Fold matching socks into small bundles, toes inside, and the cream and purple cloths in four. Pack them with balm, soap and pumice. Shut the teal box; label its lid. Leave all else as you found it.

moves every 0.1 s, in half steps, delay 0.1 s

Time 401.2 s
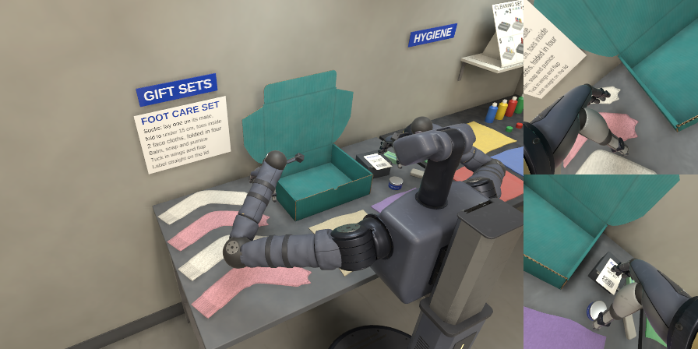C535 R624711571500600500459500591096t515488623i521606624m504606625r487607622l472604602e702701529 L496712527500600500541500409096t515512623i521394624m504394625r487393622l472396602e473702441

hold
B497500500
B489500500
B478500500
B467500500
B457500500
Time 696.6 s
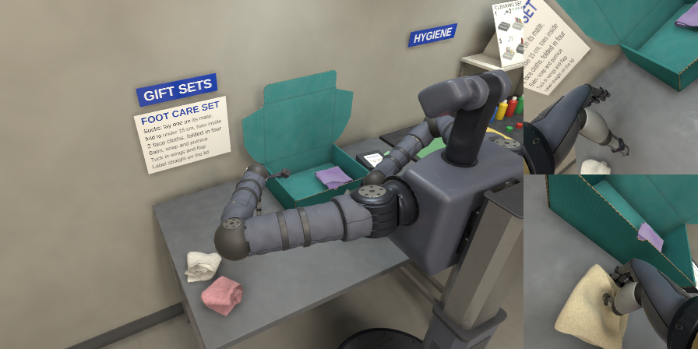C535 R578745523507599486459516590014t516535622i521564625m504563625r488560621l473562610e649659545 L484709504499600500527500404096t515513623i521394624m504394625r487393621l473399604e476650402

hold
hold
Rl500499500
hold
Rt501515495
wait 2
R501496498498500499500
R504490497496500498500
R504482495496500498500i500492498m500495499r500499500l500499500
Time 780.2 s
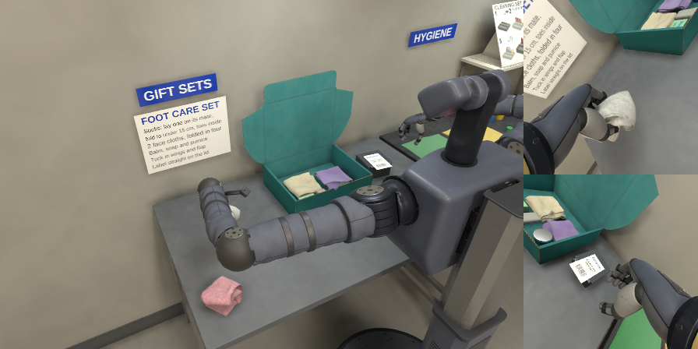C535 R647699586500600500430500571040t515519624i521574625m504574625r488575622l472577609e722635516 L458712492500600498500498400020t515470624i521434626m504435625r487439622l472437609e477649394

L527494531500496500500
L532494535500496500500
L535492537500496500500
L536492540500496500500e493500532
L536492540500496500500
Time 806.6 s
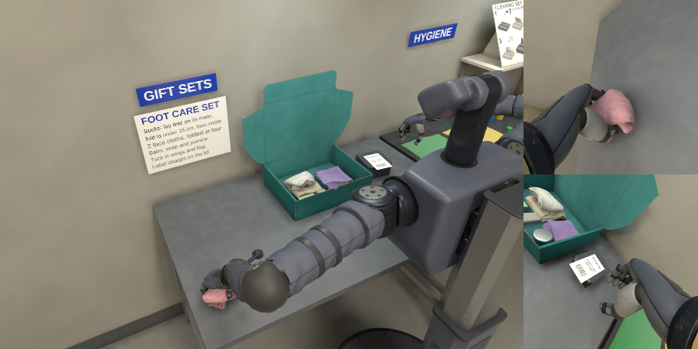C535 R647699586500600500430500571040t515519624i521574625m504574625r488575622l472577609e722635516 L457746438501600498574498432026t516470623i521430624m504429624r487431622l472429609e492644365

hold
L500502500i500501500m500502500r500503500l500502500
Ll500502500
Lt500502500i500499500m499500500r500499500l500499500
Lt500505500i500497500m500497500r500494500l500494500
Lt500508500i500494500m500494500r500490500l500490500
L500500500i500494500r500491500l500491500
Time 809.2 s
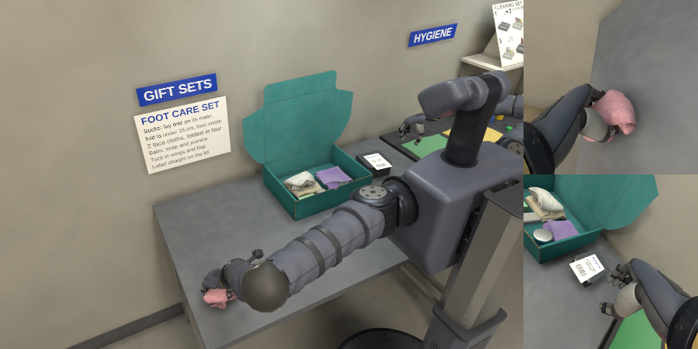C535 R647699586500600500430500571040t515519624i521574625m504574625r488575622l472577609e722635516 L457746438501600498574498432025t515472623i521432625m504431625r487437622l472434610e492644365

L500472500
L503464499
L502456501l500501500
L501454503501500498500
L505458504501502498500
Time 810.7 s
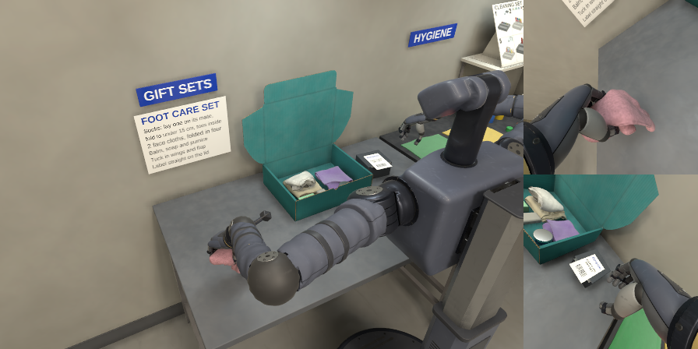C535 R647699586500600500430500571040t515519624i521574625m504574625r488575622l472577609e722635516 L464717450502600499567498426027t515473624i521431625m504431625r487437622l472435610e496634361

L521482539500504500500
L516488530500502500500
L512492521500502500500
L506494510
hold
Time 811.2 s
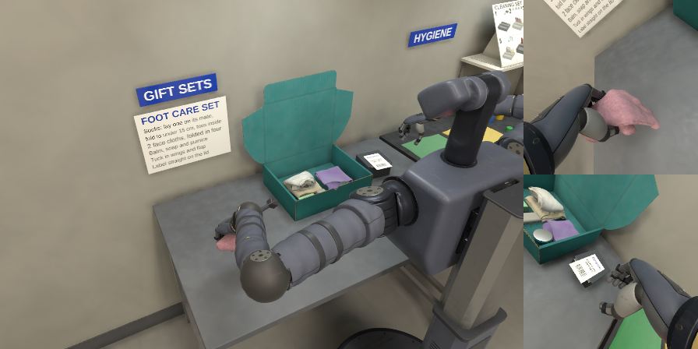C535 R647699586500600500430500571040t515519624i521574625m504574625r488575622l472577609e722635516 L470713460501600498564498423027t515473624i521431625m504431625r487437622l472435610e492637365

L500500500
hold
hold
hold
hold
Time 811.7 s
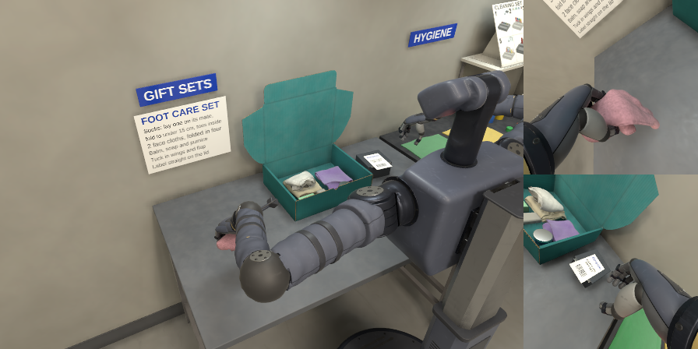C535 R647699586500600500430500571040t515519624i521574625m504574625r488575622l472577609e722635516 L470713460502600498564498423027t515473624i521431625m504431625r487437622l472435610e492638366

hold
hold
hold
hold
hold
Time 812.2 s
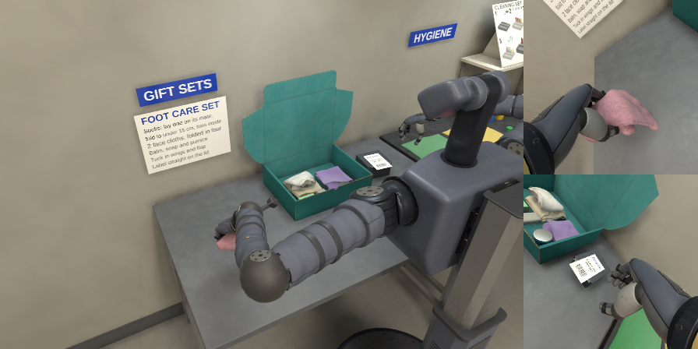C535 R647699586500600500430500571040t515519624i521574625m504574625r488575622l472577609e722635516 L470713460502600498564498423027t515473624i521431625m504431625r487437622l472435610e492637366

hold
hold
hold
hold
hold
hold
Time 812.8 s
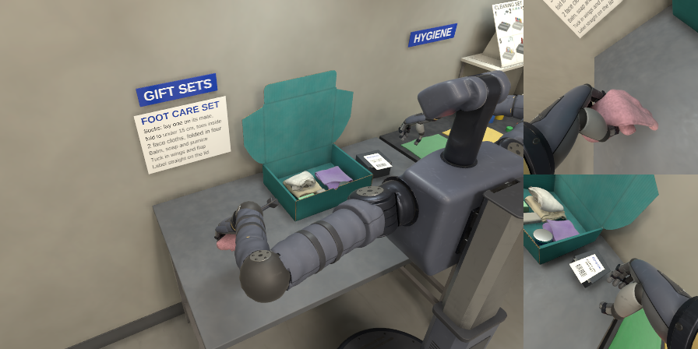C535 R647699586500600500430500571040t515519624i521574625m504574625r488575622l472577609e722635516 L470713460502600498564498423027t515473624i521431625m504431625r487437622l472435610e492637366

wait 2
L501496503
L504494506500502500500
L506492510t500501500i500499500m500499500r500497500l500498500
L506490510t500503500i500498500m500498500r500494500l500494500
L506486510502502501500t500506500i500496500m500496500r500491500l500491500
L507484512t500504500i500497500m500497500
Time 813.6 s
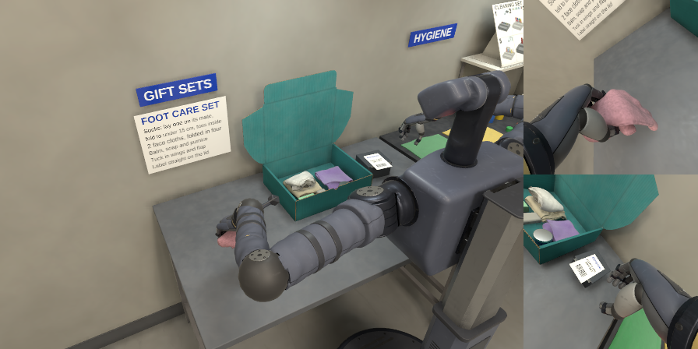C535 R647699586500600500430500571040t515519624i521574625m504574625r488575622l472577609e722635516 L471711462502600498563498423029t515474625i521430625m504431625r487434622l472432610e492638366

L508484515500502500500
L509484518i500501500
L510482520500502500500i500501500
L512480521500504500500t500499500m500501500r500501500l500501500
L514478522
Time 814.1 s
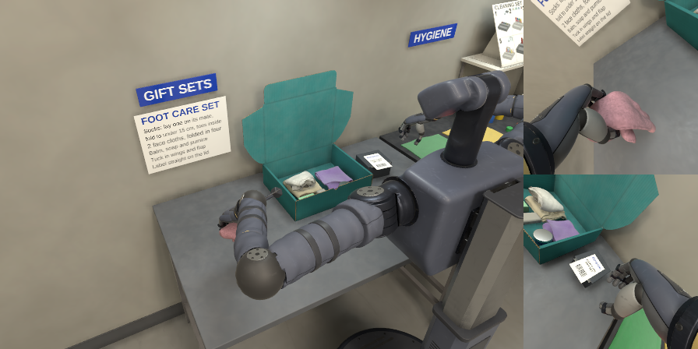C535 R647699586500600500430500571040t515519624i521574625m504574625r488575622l472577609e722635516 L473707466501600499562498421035t515478625i521428625m504428625r487427622l472426610e490639368

L515478523500504500500i500499500m500499500r500502500l500502500
L515476525t500492499i500503500m500501500r500505500l500505500
L515478528500504500500t501485497i500507499m500503499
L518480531500504500500t502480494i500510498m500506498
L519480534500504500500t501485496i500509499m500506499r500503500l500503500
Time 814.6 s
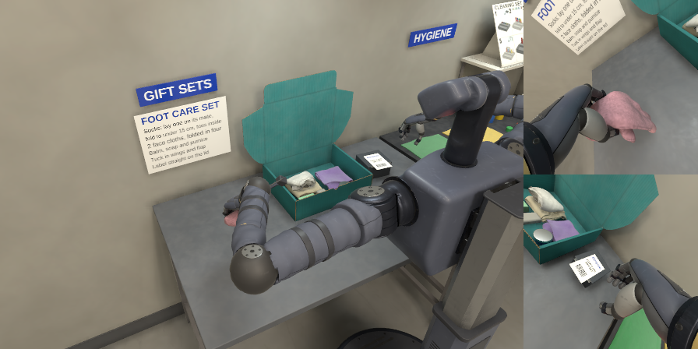C535 R647699586500600500430500571040t515519624i521574625m504574625r488575622l472577609e722635516 L477700473501600499559498419026t515471624i521431625m504429625r487432622l472430610e487641373

L519482534500504500500t500496499i500504500m500503500r500503500l500503500
L519486534500504500500t499503502i500500501r500504500l500504500
L520490536500504500500t499505502m500501500r500504500l500504500
L522490537500504500500t499505502i500499500m500501501
L522490537500504500500t500504501i500499500
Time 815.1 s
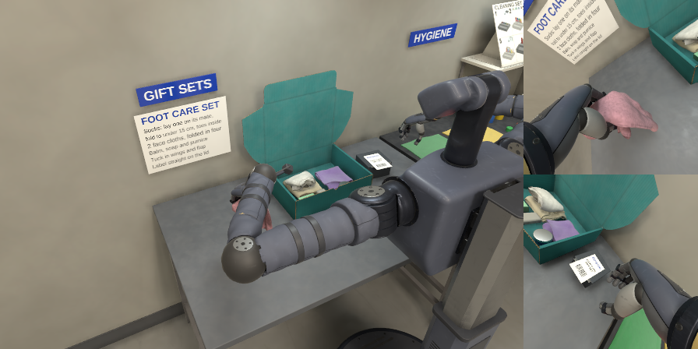C535 R647699586500600500430500571040t515519624i521574625m504574625r488575622l472577609e722635516 L482696483501600499556498417012t516463622i521437625m504434624r487437622l472435610e481644383

L522490537500504500500t500503501
L522492537t500504501i500498500m500499500r500499500l500499500
L522492537502504501500t500506501i500497501m500497500r500495500l500495500
L523492540t500508501i500496501m500496500r500492500l500493500
L523492540500504500500l500494500
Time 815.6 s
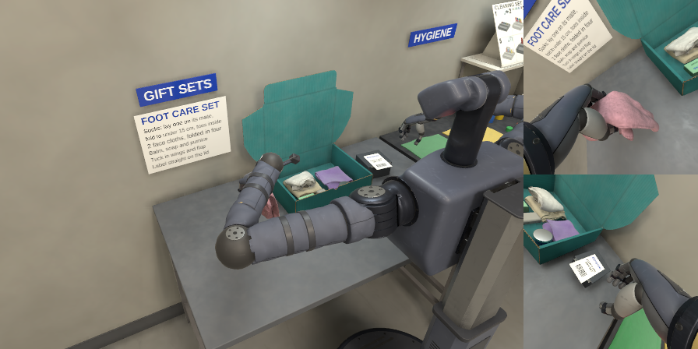C535 R647699586500600500430500571040t515519624i521574625m504574625r488575622l472577609e722635516 L489694493501600499553499415020t515469624i521434625m504434625r487437622l472435610e477648395

L524492538
L524492538500504500500e492504547
L525492541e493498550
L525494541500504500500e495500551
L525494541500504500500e498508550
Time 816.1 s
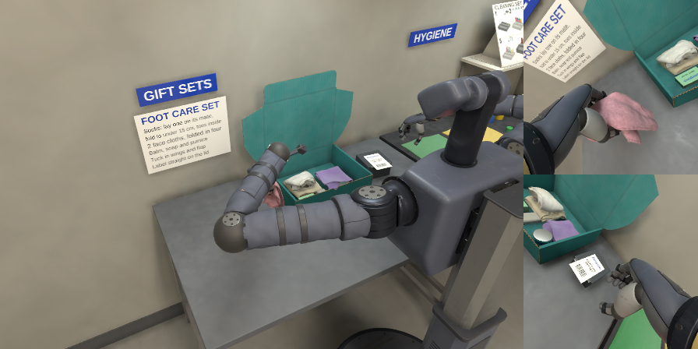C535 R647699586500600500430500571040t515519624i521574625m504574625r488575622l472577609e722635516 L495692504501600499550499413029t515475624i521431626m504431625r487430622l472429610e475649409

L525494539500504500500e500510549
L525496539e500504547
L525496541500504500500m500501500
L525494541500504500500
L525494541500504500500
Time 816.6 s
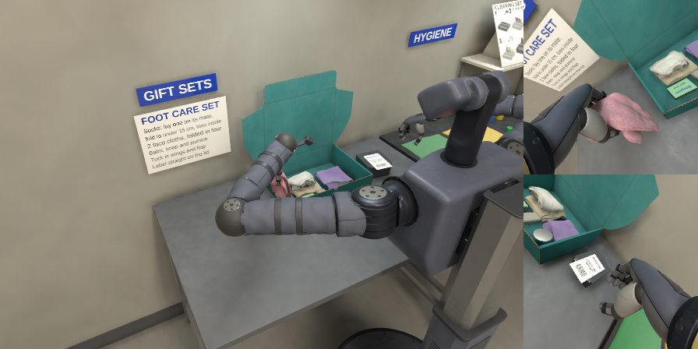C535 R647699586500600500430500572040t515519624i521574625m504574625r488575622l472577609e722635516 L502690516501600498547498412029t515475624i521431626m504431625r487430622l472429610e475651424

L523496540502504501500
L522498537
L514498522500502500500
hold
hold
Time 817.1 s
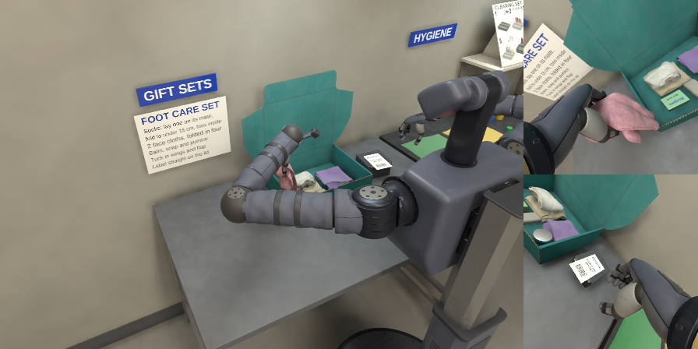C535 R647699586500600500430500571040t515519624i521574625m504574625r488575622l472577609e722635516 L508689526500600498544498410029t515476624i521431626m504432625r487430622l472429610e477652435

hold
L500500500
Lt500499500r500501500
L507500512
L515498528500502500500
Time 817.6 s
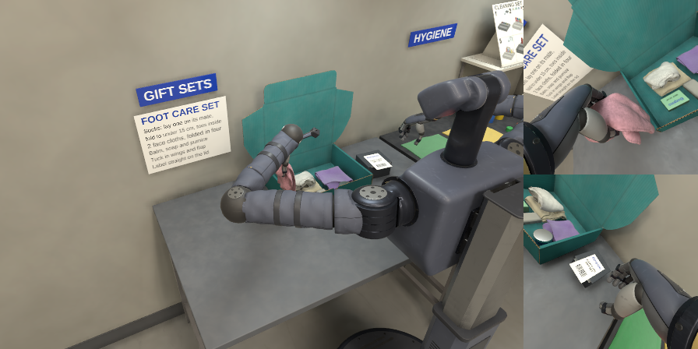C535 R647699586500600500430500571040t515519624i521574625m504574625r488575622l472577609e722635516 L508689526501600499544499410029t515476624i521431626m504432625r487430622l472429610e477652435

L522498537500504500500
L525498541500504500500
L525500541
L523500540502504501500
L524500543
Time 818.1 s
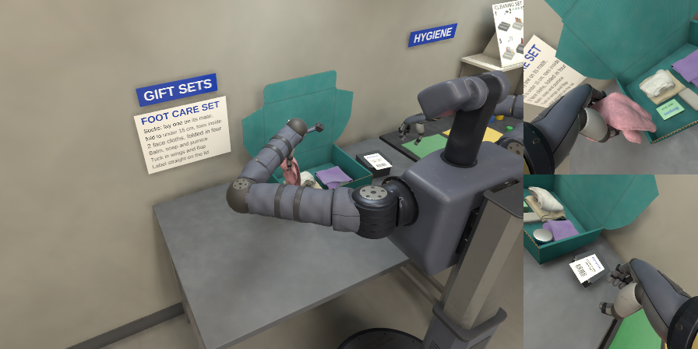C535 R647699586500600500430500571040t515519624i521574625m504574625r488575622l472577609e722635516 L513689536501600498542498409028t515475624i521431626m504432625r487431622l472429610e480653446

L525500545500502500500
L524500547500502500500
L523500549500504500500e525494545
L524500552e525492544
L524500552503502499500
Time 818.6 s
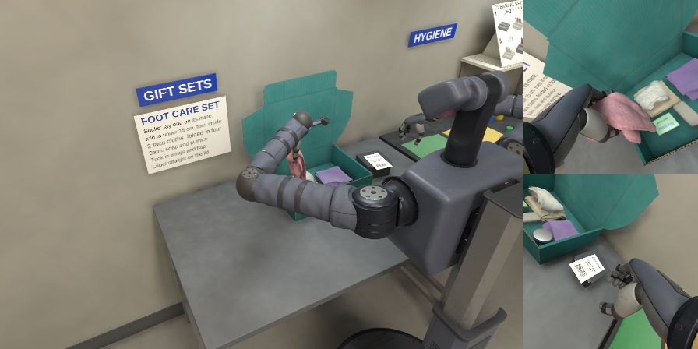C535 R647699586500600500430500571040t515519624i521574625m504574625r488575622l472577609e722635516 L519689547500600498539498408028t515475624i521431626m504432625r487431622l472429610e486652459

L523502549503504499500
L524502547
L524502547500502500500
L524504547500502500500
L523504545502504501500
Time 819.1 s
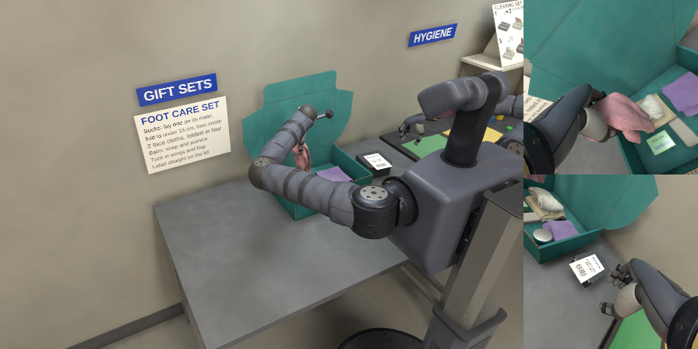C535 R647699586500600500430500571040t515519624i521574625m504574625r488575622l472577609e722635516 L526690561501600499536498407028t515475624i521431626m504432625r487431622l472429610e495652471

L523504540
L521504535502502501500
L520504532500504500500
L520504528
L520506523502502501500
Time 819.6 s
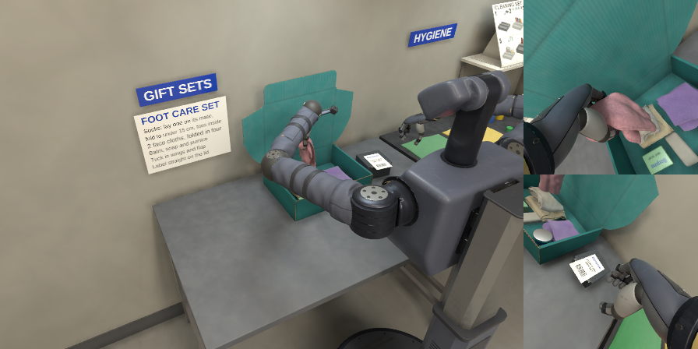C535 R647699586500600500430500571040t515519624i521574625m504574625r488575622l472577609e722635516 L533691574501600498533498406028t515475624i521431626m504432625r487431622l472429610e504653479

L519508516502502501500
L517512511
L514520507e509504504
L512530503e507510504
L510536503e507516504
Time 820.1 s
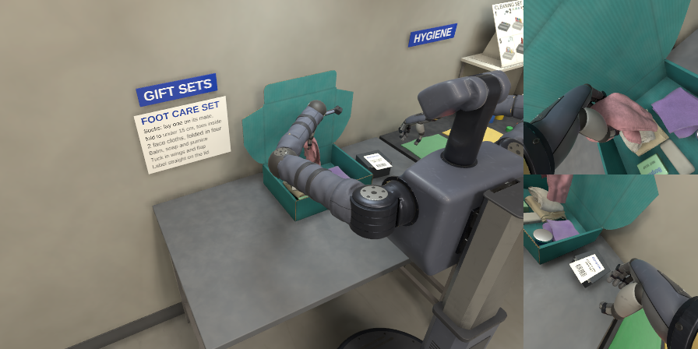C535 R647699586500600500430500571040t515519624i521574625m504574625r488575622l472577609e722635516 L538695578500600499532499405028t515475624i521431626m504432625r487431622l472429610e509653483

L510540503e506518501
L510538503
L508534502
L508530502500502500500
L508524502
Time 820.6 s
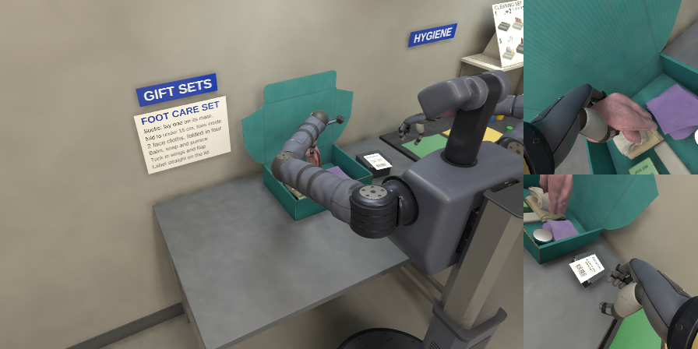C535 R647699586500600500430500571040t515519624i521574625m504574625r488575622l472577609e722635516 L540705579500600499532499405028t515475624i521431626m504432625r487431622l472429610e511658484

L508522502
L506520501
L506516501
L505514503
L504512502
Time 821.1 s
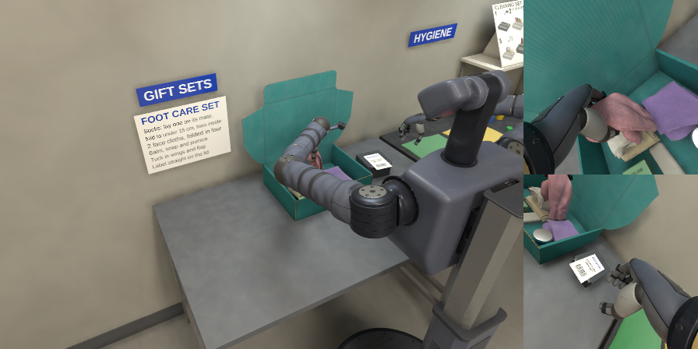C535 R647699586500600500430500571040t515519624i521574625m504574625r488575622l472577609e722635516 L542711579500600499531499405028t515475624i521431626m504432625r487431622l472429610e513661484

L504510500
hold
L502502501
L500500500
hold
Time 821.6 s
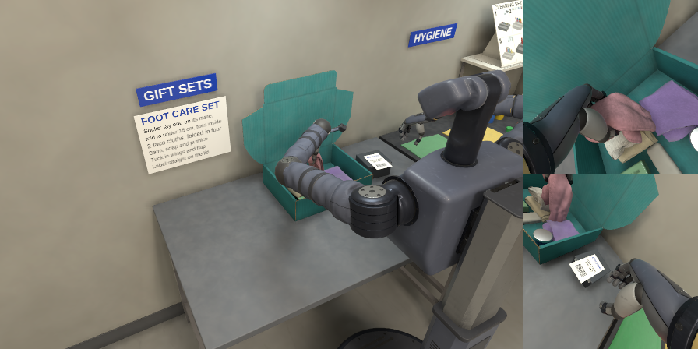C535 R647699586500600500430500571040t515519624i521574625m504574625r488575622l472577609e722635516 L543713580500600499531499405028t515475624i521431626m504432625r487431622l472429610e514663485

hold
hold
L504498502i500501500l500501500
L507498504r500502500l500503500
L511500505t500492499i500505499m500502500r500506500l500506500
L513502506500498500500t501485496i500508498m500504499
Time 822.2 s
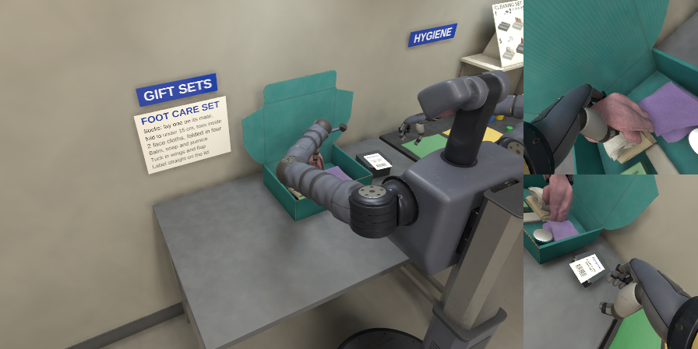C535 R647699586500600500430500571040t515519624i521574625m504574625r488575622l472577609e722635516 L544713580500600499531499405028t515475624i521432626m504432625r487432622l472431610e514663485

L515502505t502480494i500511497m500506498r500505500l500504500
L517502506t501484495i500509498l500503500
L519504507m500504499r500502500
L519506507t500496499r500503500l500503500
L520508505t500501501m500501501l501503500
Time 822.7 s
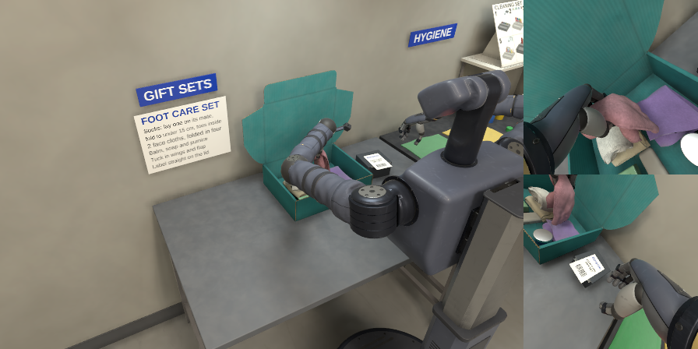C535 R647699586500600500430500571040t515519624i521574625m504574625r488575622l472577609e722635516 L549714582500600499532498405000t516455619i521443623m504438623r487439622l472437610e518663487

L517510506t500504502i500500501r500503500l501503500
L517512506t499506503i500499501
L516514503t499506503r500502500l500502499
L516516503t499505502r500502500l500502499
L516516503i500499501m500500501l500502500
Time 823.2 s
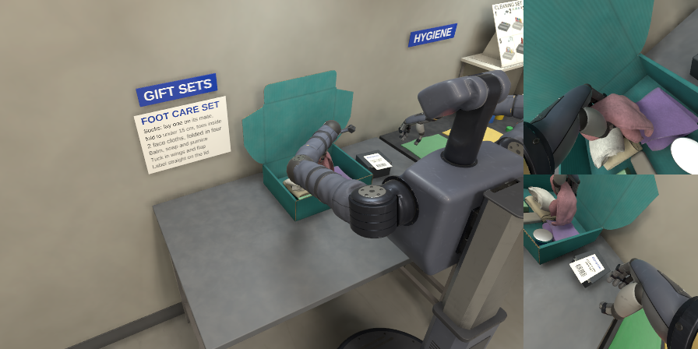C535 R647699586500600500430500571040t515519624i521574625m504574625r488575622l472577609e722635516 L554718584500600499532499405006t515461623i521442624m504439624r487442622l473441609e523664489

L515514505t500502501r500502500e514500507
L515514505t500502500l500501500e514498507
L515514505t500501500m500501500l500502500
L513516504r500501499
L513516504
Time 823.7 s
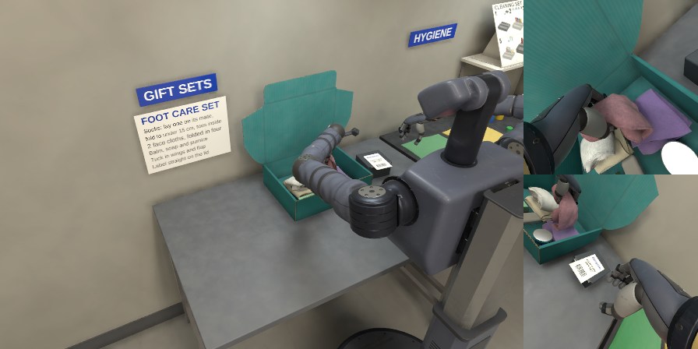C535 R647699586500600500430500571040t515519624i521574625m504574625r488575622l472577609e722635516 L558722585500600498532498405010t515465624i521441625m504439625r487445622l473443609e527665491

L513516504
L513516504t500501501
L514516503
L514516503
L513516504t500499500
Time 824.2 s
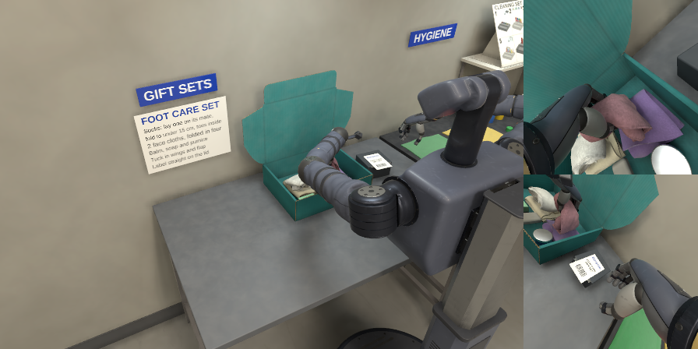C535 R647699586500600500430500571040t515519624i521574625m504574625r488575622l472577609e722635516 L562727586500600499532498405011t515466624i521441625m504440625r487445621l473444609e532668492

L515514505i500501500m500501500r500501500
L513516504l500501500
L513516504
L513516504
L512516503i500501500
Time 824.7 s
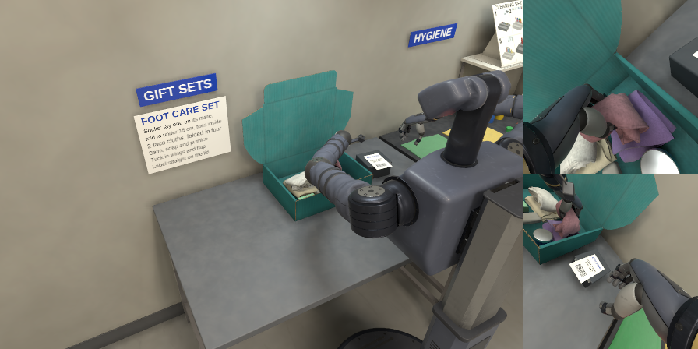C535 R647699586500600500430500571040t515519624i521574625m504574625r488575622l472577609e722635516 L566731588500600498532498405009t515465624i521442625m504440625r487446621l473444609e538670493

L512516503
L510512503t500499500
L510510503
L506508501m500501500
L504506500r500501500l500501500
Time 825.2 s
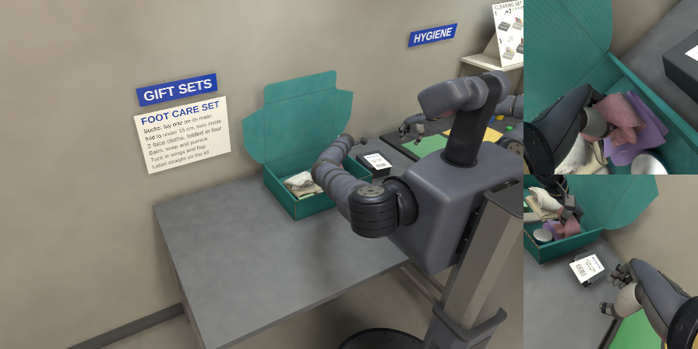C535 R647699586500600500430500571040t515519624i521574625m504574625r488575622l472577609e722635516 L569735589500600499532499405008t515465624i521442626m504440625r487446621l473444609e543671494

Lt500499500
L502502501i500501500
hold
hold
Lm500501500l500501500
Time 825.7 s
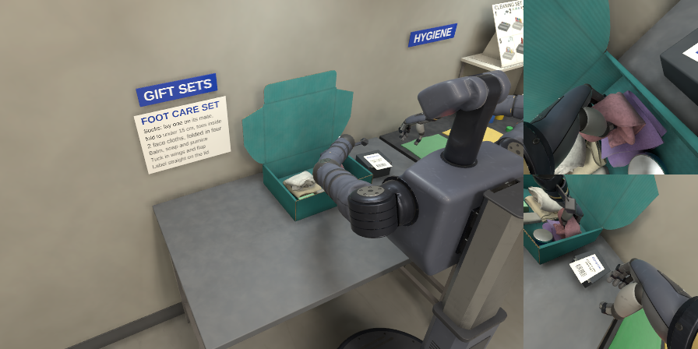C535 R647699586500600500430500571040t515519624i521574625m504574625r488575622l472577609e722635516 L570736589500600499532499405007t515464625i521443626m504442625r487447621l473445609e544672494

Li500500499m500499500r500499501l500499500
Lt500504500i500496500m500496500r500493501l499493500
Lt500508500i500492500m500493500r500491500l500489500
Lt500508500i500491500m500493500r500492499l499489500
Li500494500r500491500l500492500
hold
Ll501498500
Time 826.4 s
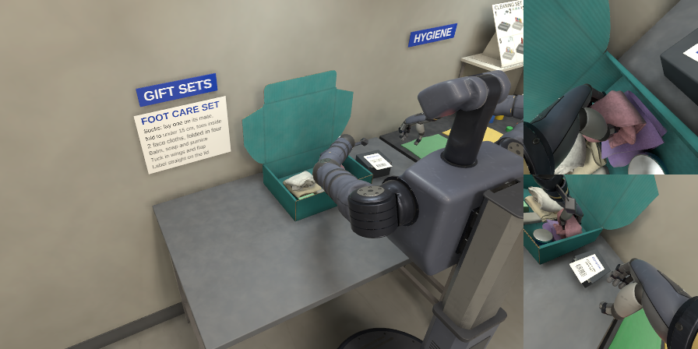C535 R647699586500600500430500571040t515519624i521574625m504574625r488575622l472577609e722635516 L569736589500600499532499405023t515472625i521434625m504434625r487437621l472433610e544672494

Lr500499500
Lt500503500i500498500m500497500r500497500l500497500
hold
Li500498500m500498500
hold
L498498499t500503500i500497500m500498500r500498500l500497500
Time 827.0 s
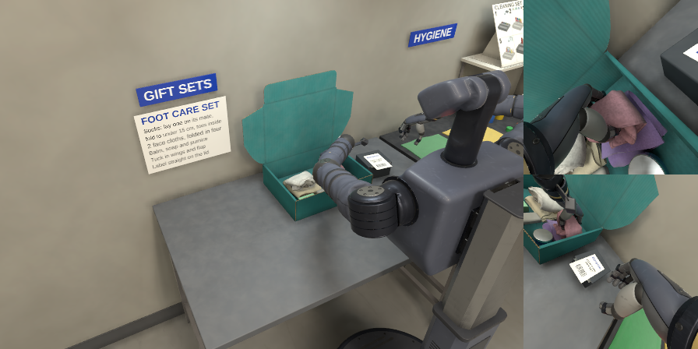C535 R647699586500600500430500571040t515519624i521574625m504574625r488575622l472577609e722635516 L569736589500600499532499405029t515475625i521431625m504431625r487430622l472429609e544672494

hold
Lt500502500
L501500498
Lt500503500i500498500m500497500r500497500l500498500
hold
Lt500502500
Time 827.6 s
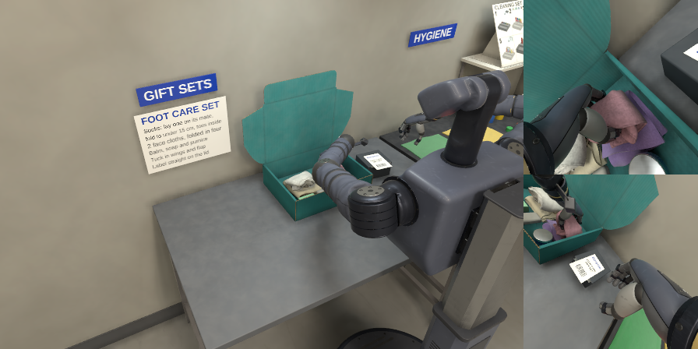C535 R647699586500600500430500571040t515519624i521574625m504574625r488575622l472577609e722635516 L569736589500600499532499405036t515479625i521428625m504427625r487427622l472425610e544672494

hold
Lt500503500i500497500m500498500r500498500l500497500
hold
Lt500502500r500498500
hold
Lt500502500i500498500m500497500r500497500l500497500
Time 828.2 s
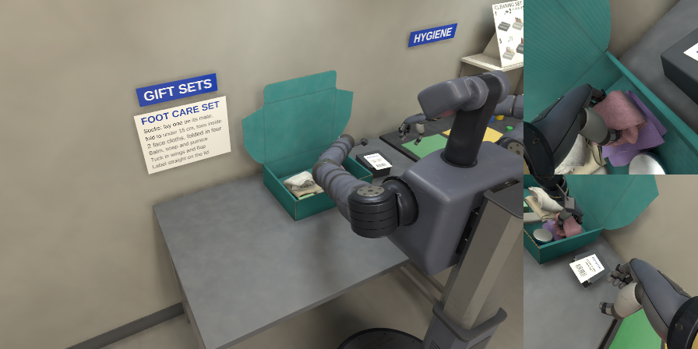C535 R647699586500600500430500571040t515519624i521574625m504574625r488575622l472577609e722635516 L569736589500600499532499405043t515482624i521424625m504424625r487424622l472422610e544672494

hold
hold
Lm500501500r500500499l500501500
Lt500503500i500497500m500498500r500498500l500498500
hold
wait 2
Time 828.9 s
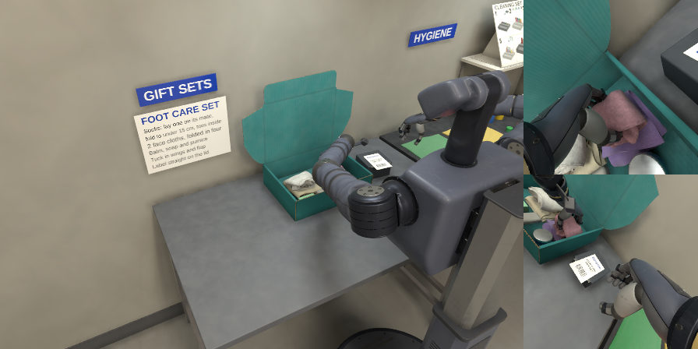C535 R647699586500600500430500571040t515519624i521574625m504574625r488575622l472577609e722635516 L569736589500600499532499405050t514486624i521420625m504421625r487420622l472418610e544672494

Lt501503500i500497500m500497500r500497500l500497500
hold
hold
hold
L498498499t500503500i500498500m500497500r500497500l500498500
hold
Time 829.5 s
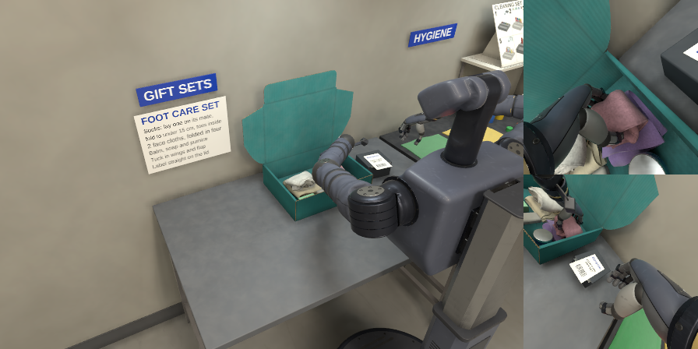C535 R647699586500600500430500571040t515519624i521574625m504574625r488575622l472577609e722635516 L569736589500600499532499405057t515489625i521417625m504417625r487417622l472414610e544672494

Lm500498500
hold
Lt500503500i500497500m500498500r500498500l501498499
L501500498
Lt500502500m500498500
Lr500499500
L500500500499500497500t500503500i500497500m500497500r500497500
